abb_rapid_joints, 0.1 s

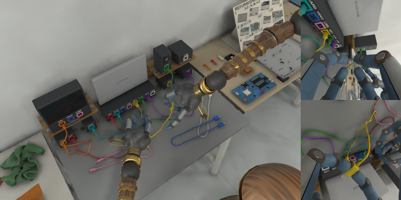R joints 33 91 -112 119 -137 43 -121, 663 72 162, 43 48 -76, 49 58 65, 9, tips 0 -14 161, 115 0 177, 0 15 161, -128 0 172. L joints 84 62 -119 110 41 9 -134, 706 222 144, 76 -64 -10, 43 38 82, 25, tips 0 23 179, 22 0 179, 0 -22 179, -22 0 179. Torso joints 351. Base. Camera 87 520 1184, 52 -31 -80, -56 -83 -5
T_ROB_R: MoveAbsJ [32.6,91.2,-111.6,118.6,-136.8,43.4,-120.5], vmax, fine, tool0;
T_ROB_R: g_MoveTo 9.2;
T_ROB_R: Set_thumb [0.0,-14.2,161.2];
T_ROB_R: Set_index [115.3,0.1,176.6];
T_ROB_R: Set_middle [0.3,14.5,161.2];
T_ROB_R: Set_ring [-128.0,-0.2,171.8];
T_ROB_L: MoveAbsJ [83.5,62.2,-119.2,109.7,41.0,9.0,-134.1], vmax, fine, tool0;
T_ROB_L: g_MoveTo 25.3;
T_ROB_L: Set_thumb [0.0,22.7,178.9];
T_ROB_L: Set_index [22.1,0.1,178.8];
T_ROB_L: Set_middle [-0.2,-22.2,179.0];
T_ROB_L: Set_ring [-22.3,0.1,178.8];
Set_torso [351.2];
Set_base [0.0,0.0,0.0];

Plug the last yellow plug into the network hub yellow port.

T_ROB_R: MoveAbsJ [37.1,91.3,-115.0,115.9,-138.2,25.8,-131.2], vmax, fine, tool0;
T_ROB_R: g_MoveTo 0.0;
T_ROB_R: Set_thumb [0.0,-4.9,154.5];
T_ROB_R: Set_middle [0.2,-1.4,149.2];
T_ROB_R: Set_ring [-129.5,-0.2,171.0];
T_ROB_L: MoveAbsJ [81.5,59.4,-121.5,108.3,44.2,15.6,-130.3], vmax, fine, tool0;
T_ROB_L: g_MoveTo 24.6;
T_ROB_L: Set_thumb [0.0,22.6,178.9];
T_ROB_L: Set_index [22.1,0.1,179.3];
T_ROB_L: Set_middle [-0.2,-22.1,179.1];
T_ROB_L: Set_ring [-22.6,0.1,179.1];
